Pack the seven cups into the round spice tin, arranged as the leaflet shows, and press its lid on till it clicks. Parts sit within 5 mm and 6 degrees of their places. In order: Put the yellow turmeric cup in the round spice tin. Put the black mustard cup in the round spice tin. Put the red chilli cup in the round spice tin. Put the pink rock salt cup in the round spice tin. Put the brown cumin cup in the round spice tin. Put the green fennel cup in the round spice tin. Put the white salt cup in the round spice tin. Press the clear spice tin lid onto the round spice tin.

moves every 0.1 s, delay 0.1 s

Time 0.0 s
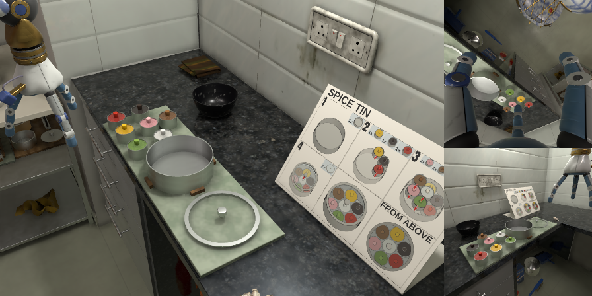C537 R411621428499600500429499570142t500418647i571541647m429541647e347546380

hold
R501511501t500506500i495497500m505497500
R503528502t500512500i490494500m510494500
R504528502t500511500i490494500m510494500
R502514501t500509499i491495499m509495499
Rt500506500i491495500m509495500
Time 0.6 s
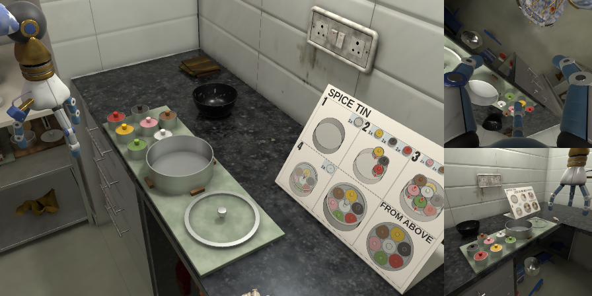C537 R412630429499600500429499570121t500431647i559534647m441534647e349547383

Rt500505500i490495500m510495500
Rt500506500i490494500m510494500
Rt500507500i490494500m510494500
Rt500508500i490494500m510494500
Rt500508500i490494500m510494500
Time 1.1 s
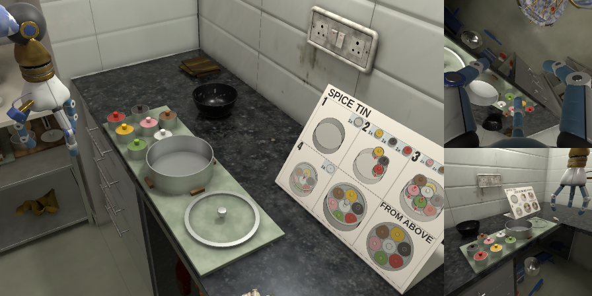C537 R412630429499600500429499570092t500441647i544526647m456526647e349547382

Rt500508500i490494500m510494500 B501500499
Rt500508500i490494500m510494500 B506501496
Rt500508500i489494500m511494500 B513503491
Rt500511500i489494500m511494500 B520504486
Rt500512500i489494500m511494500 B527505481
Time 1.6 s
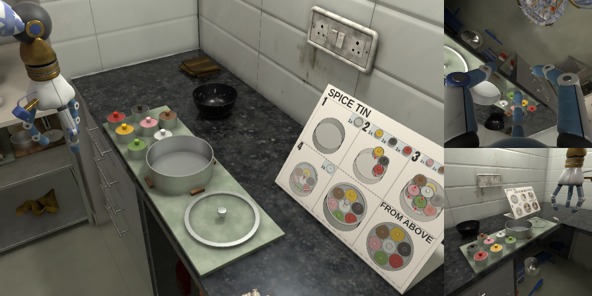C537 R417630431499600500431499572059t500455647i529517647m471517647e352547386

Rt500512500i489494500m511494500 B533506477
Rt500512500i495497500m505497500 B538506474
Rt500513500i496497500m504497500 B541507472
Rt500512500 B544507470
Rt500505498i490494496m510494496 B544507469
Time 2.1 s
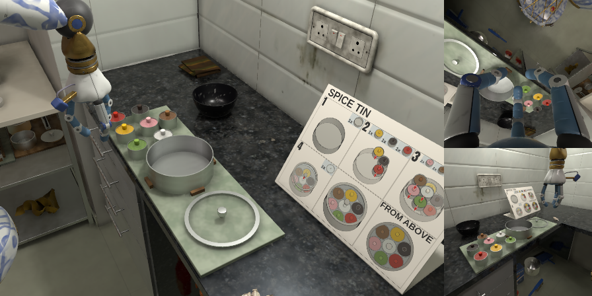C537 R436630439499600500438499578031t500475647i520511647m480511647e367547400

Rt500501500i499500500m501500500 B544507470
Rt500502500i501501500m499501500 B540507472
B537507475
B531506478
B526505482
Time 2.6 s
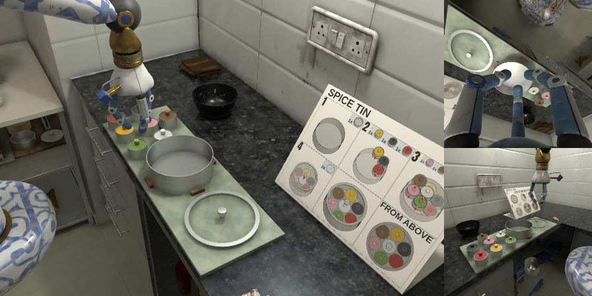C537 R456630444499600500446499584027t500478646i518511646m482511646e384547413

B519503487
B511502493
hold
hold
hold
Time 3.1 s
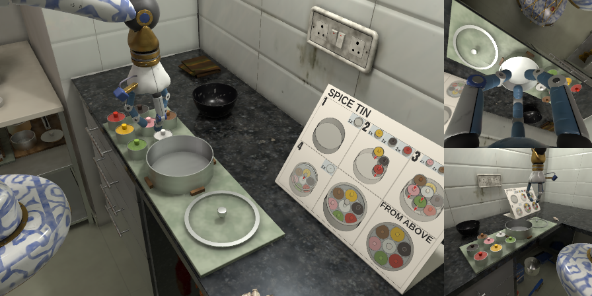C537 R461630445499600500448499586027t500479646i519511646m481511646e389547416

hold
hold
hold
R492506514500497500500
R483513530500493500500
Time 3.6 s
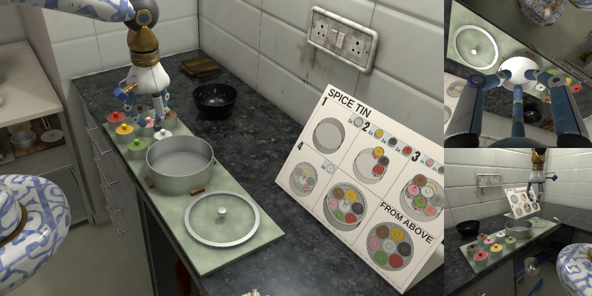C537 R460631447499600500447499585027t500479646i519511646m481511646e388547416

R477517541500491500500
R475519545500490500500
R474520546500489500500
R473520547501489500500
R474520547501490500500
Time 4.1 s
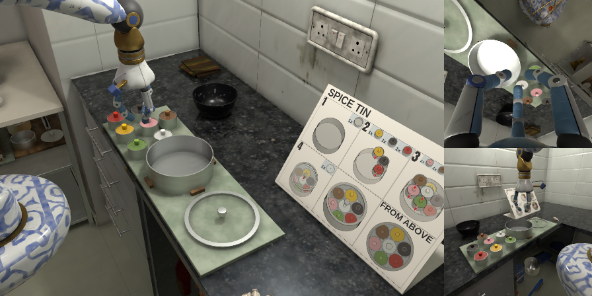C537 R447641471500600499432500573027t500479646i519511646m481511646e388548423

R474520547501490500500
R474521547501489500500
R474522546501489500500
R476526543501489500500
R479530540501490500500e500515531
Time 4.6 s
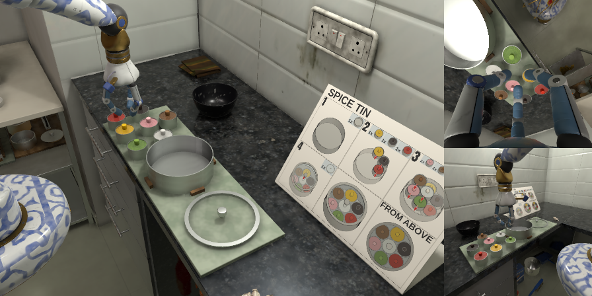C537 R433654495500600499419500558027t500479646i519511646m481511646e390554437

R482532534501491500500
R485529527501492500500
R492517515501495500500
R498505505
hold
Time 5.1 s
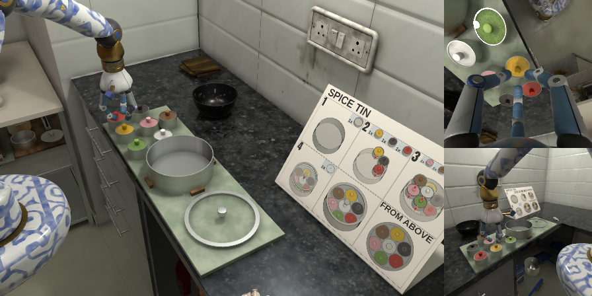C537 R426665507500600500413500549027t500479646i519511646m481511646e390560448

R500500499
hold
hold
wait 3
R501499500
hold
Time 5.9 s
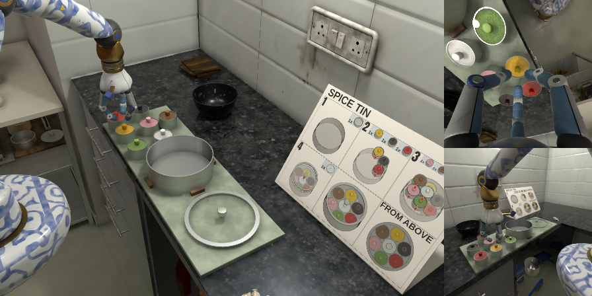C537 R426665507500600500413500549027t500479646i519511646m481511646e390559448

hold
hold
R501512499
R502523499
R502523500
R501515500
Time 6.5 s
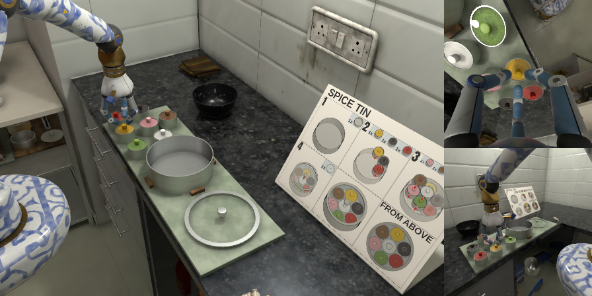C537 R427672507499600500413500549027t500479646i519511646m481511646e392562451

R500508499
hold
hold
hold
Rt500505500i496498500m504498500
hold
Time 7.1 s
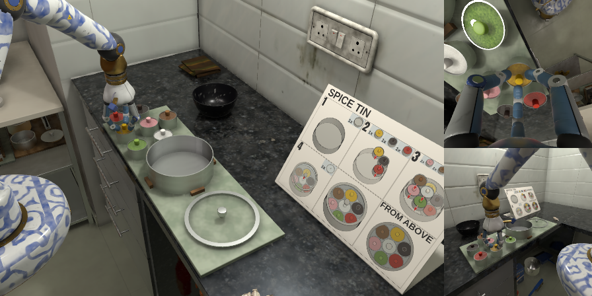C537 R427675507500600500413500549027t500479646i519511646m482511646e393563451

Rt500505500i496498500m504498500
Rt500505500i496497500m504497500
Rt500505500i496497500m504497500
Rt500505500i496497500m504497500
Rt500505500i499500500m505497500
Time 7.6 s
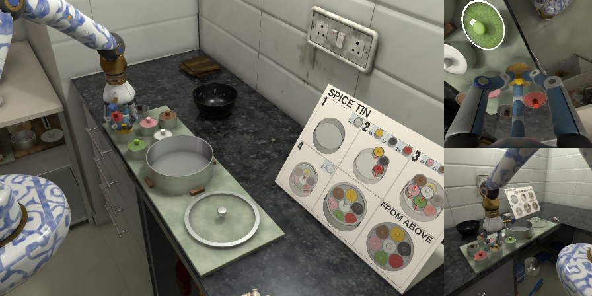C537 R427674507500600500413500549013t500487647i513507647m487507647e393563451

Rt500503498i495497497m505498497
Rt500508495i487493492m512493492
Rt500513492i481489488m518490488
R500495500i482490489m517491489
R500486500
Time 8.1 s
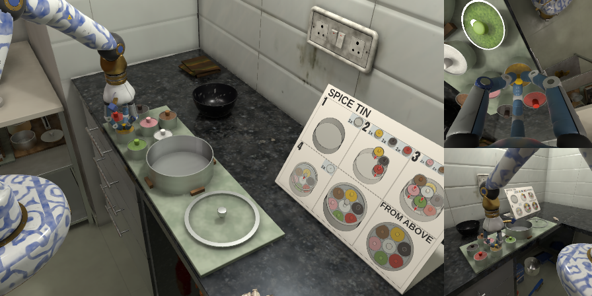C537 R427674507500600500413500549009t500489646i512506646m489506646e393562451

R501473499m517491489
R502459498i482490489m518491489
R511456494t500514492i480489487m519490487
R525464486
R538478479
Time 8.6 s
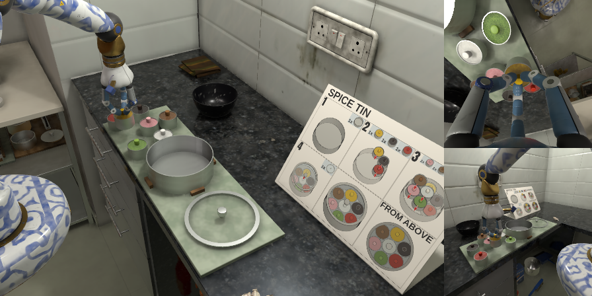C537 R430657505500600501413500549009t500489646i512506646m489506646e392557443

R546491475m519490488
R549498474
R549500473499500499500e518506500
R548500474e518507501
R549499474
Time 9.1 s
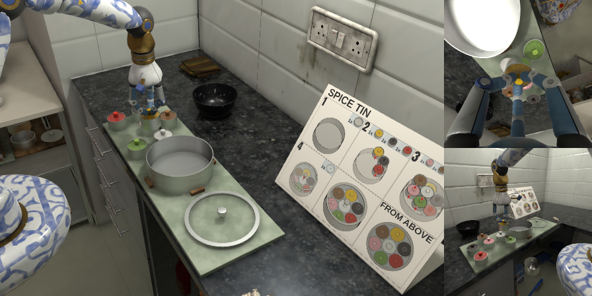C537 R455653492500600500413500549008t500489646i512506646m489506646e401559441

R549500473
R549500473
R545503475
R538508479
R526508485
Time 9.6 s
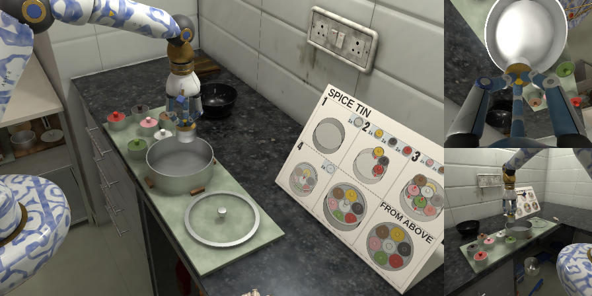C537 R481654478500600500413500549008t500489646i512506646m489506646e415566439

R512504493
hold
hold
hold
hold
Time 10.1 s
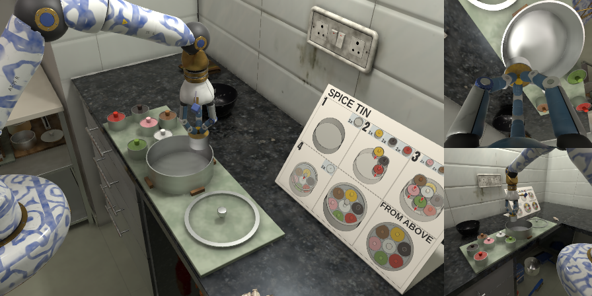C537 R485656476500600500413500549008t500489646i512506646m489506646e417567439

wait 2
R499504500
R499509499i480490487
R500514499
R500518500
R500519500
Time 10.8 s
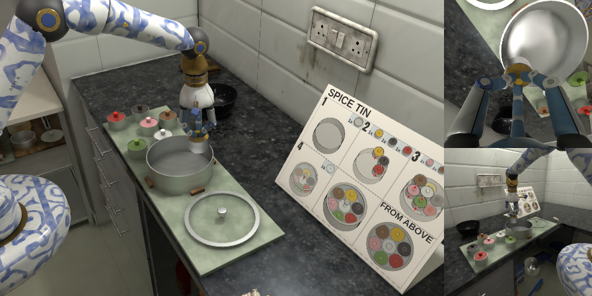C537 R485661475500600500413500549008t500489646i512506646m489506646e418568440

R500518500
R500519500e503507506
R500518500e503507507
R500516500
R500512500
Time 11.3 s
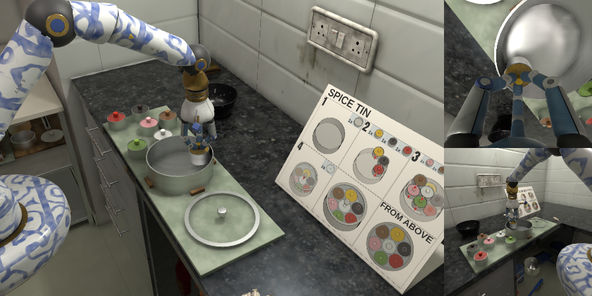C537 R485671475500600500413500549008t500489646i512506646m489506646e421572443

R500506500
hold
hold
hold
Rt500510494i484493491m515493491
R500499500t500504498i494497497m505498497
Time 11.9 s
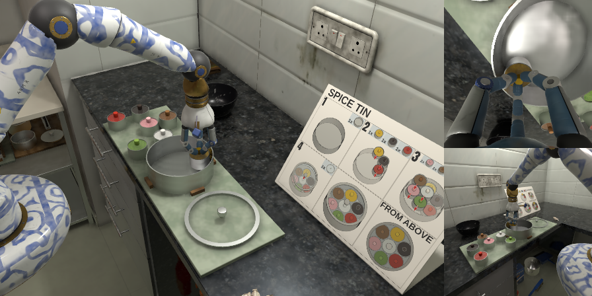C537 R485674475500600500413500549008t500489646i512506646m489506646e421572443

R500497500t500499500i501500500m499500500
R500495500t500499500i501500500m499500500
R500489500t500498500i501501500m499501500
R498483501t500498500i502501500m499501500
R492477509500502500500t500496500m498501500
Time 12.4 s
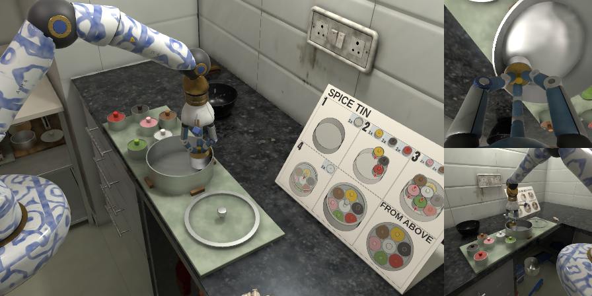C537 R485670476500600500413500549013t500487646i513507646m487507646e420570442

R485474518500505500500t500496500i502501500m498502500
R476481529500507500500i501501500
R469493536500509501500t500498501m499501500
R467499540500510501500
R467500540500510500500
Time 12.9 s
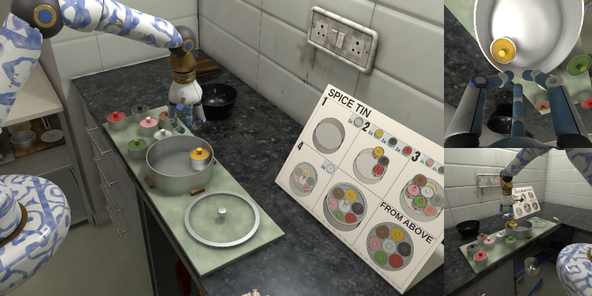C537 R474662489500600500419500559019t500482646i515509646m485509646e411568447

R467500539500509500500
R466500539501509500500e482504519
R467500539501509500500
R466500540500509500500
R467500539500510501500
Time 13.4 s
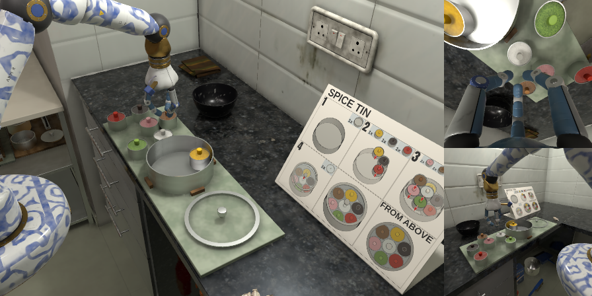C537 R455662510501600500431501572020t500482647i515509647m485509646e402570456

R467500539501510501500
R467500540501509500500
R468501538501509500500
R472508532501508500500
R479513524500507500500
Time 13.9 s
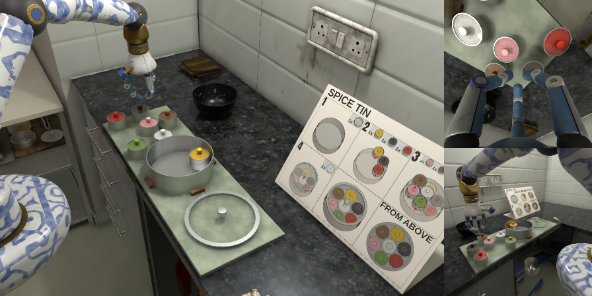C537 R438662531500600500445500583020t500482647i515509647m485509646e395577466

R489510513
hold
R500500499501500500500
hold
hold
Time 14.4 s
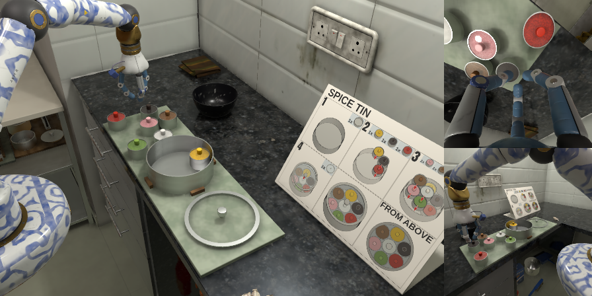C537 R434666536500600500449500586020t500482647i515509647m485509646e394580468

hold
R515499500
R528499499
R523501499
hold
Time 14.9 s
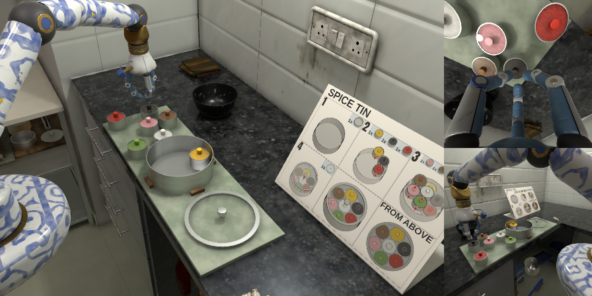C537 R442666535500600500449500586020t500482647i516509647m485509646e399583469

hold
hold
hold
hold
R500511500t500497500i502502500m497502500e498504504
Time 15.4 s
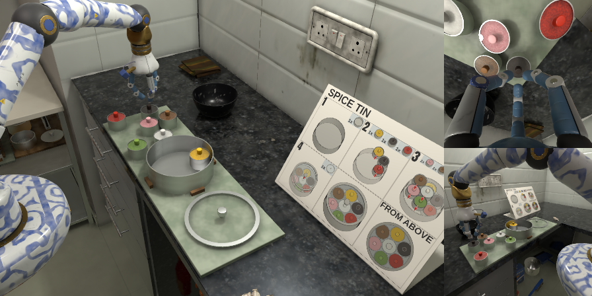C537 R441666536500600500449500586020t500482647i516509647m485509646e399583469

R501523500i503502500e499508506
R501522500e501507504
R500515499e501505502
R500507499e500502501
R500502500e500500501
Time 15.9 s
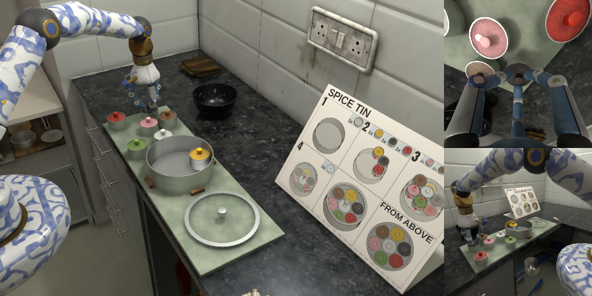C537 R442675535500600500449500586026t500479647i518511647m482511646e399586471

Re500499500
hold
Rt500503500i498498500m502499500
Rt500506500i496497500m504498500
hold
Rt500506500i495498500m504498500
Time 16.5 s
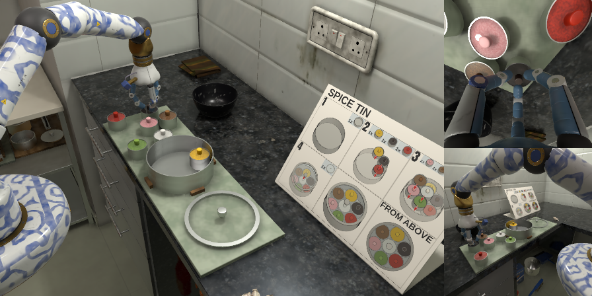C537 R442675535500600500449500586020t500483647i516509647m484510646e399586471

Rt500506500i495498500m504498500
Rt500506500i495498500m504497500
Rt500501500i500499500m504497500
Rt500504498i496497498m504498498
Rt500510494i488492492m511494493
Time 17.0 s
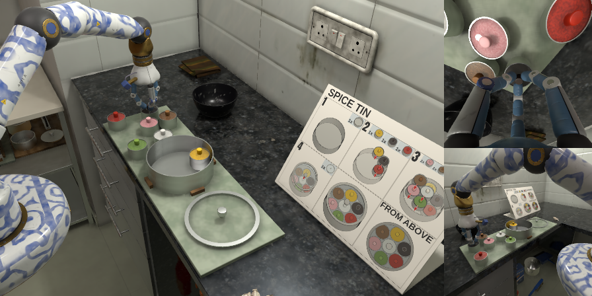C537 R442675535500600500449500586012t500488647i513507647m488507647e399586471

Rt500513493i484491490m514492491
R500498500
R500491500
R500481499
R500467499500503500500
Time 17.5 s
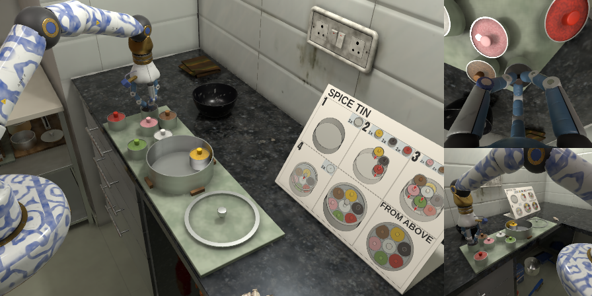C537 R442671535500600500449500586009t500489646i512507646m489507646e399584470

R502457496500506500500t500512494i484491491
R509459484500508501500t500514493i482490490m516491490
R517467472500508501500t500515492i481489488m518490488
R523480461500508500500t500515491i480488486m519489487
R526493455500508500500e501480480
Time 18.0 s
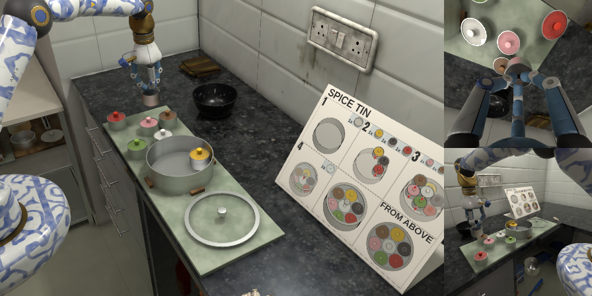C537 R448653525500600501461499592009t500490646i511507646m489507646e399573461

R526499453499508500500e503484481
R527500453499508500500e506486481
R528499452499508500500
R527499453499508500500
R527500453500509500500
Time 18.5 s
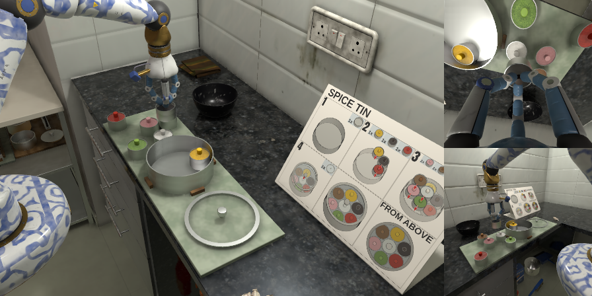C537 R463653499500600500475500597008t500490646i511507646m489507646e402566451

R527500453500509500500
R527499453499508500500
R527499453499508500500
R527500453499508500500e511498489
R527500453500508500500e512500490
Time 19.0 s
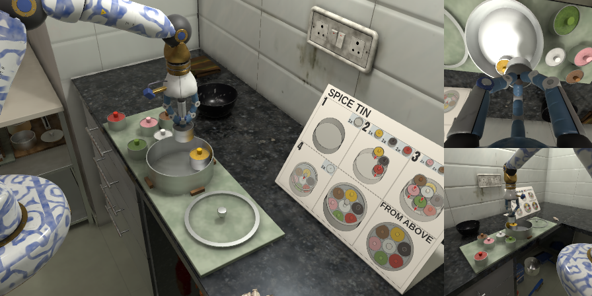C537 R478653474500600500491500600008t500490646i511507646m489507646e408563442

R523505460500507500500
R518509468499506500500
R510507482
hold
R500499500
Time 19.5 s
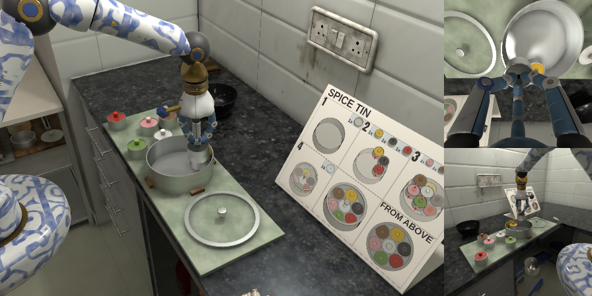C537 R486656461500600500499500600008t500490646i511507646m489507646e413564439

Rt500515492i480489487
hold
hold
hold
R499504499
R498509498
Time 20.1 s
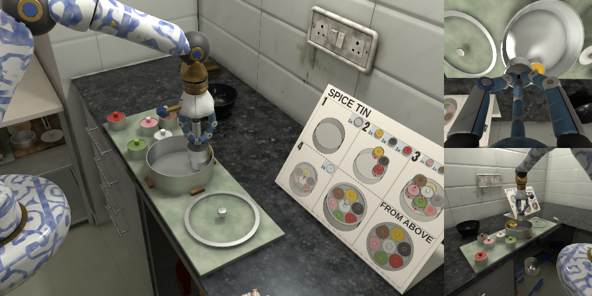C537 R485656461500600500499500600008t500490646i511507646m489507646e413564439

R498515498
R499518499
R500519500
R500520500
R500519500
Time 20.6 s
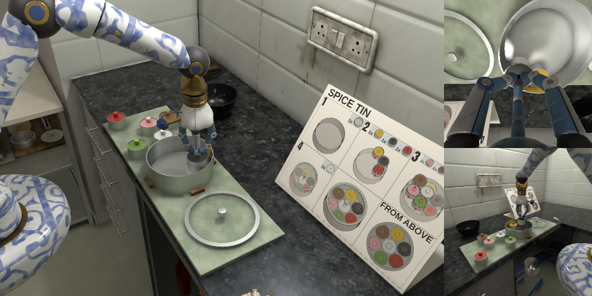C537 R485666460500600500499500600008t500490646i511507646m489507646e415566441

R500519500
R500517500
R500513500
hold
R500501500
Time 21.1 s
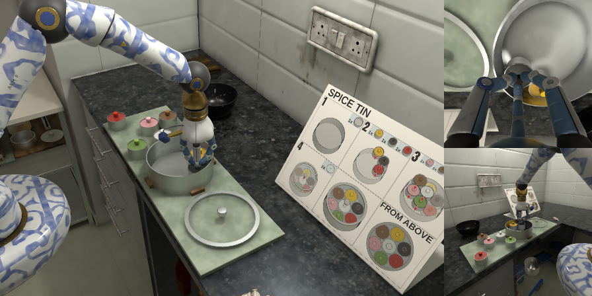C537 R485674460500600500499500600008t500490646i511507646m489507646e418569442

hold
hold
Rt500508496i489495494m510495494
R500499500t500501500i499500500m501500500
R500497500t500499500i501500500m499500500
R500495500t500498500i501500500m499500500
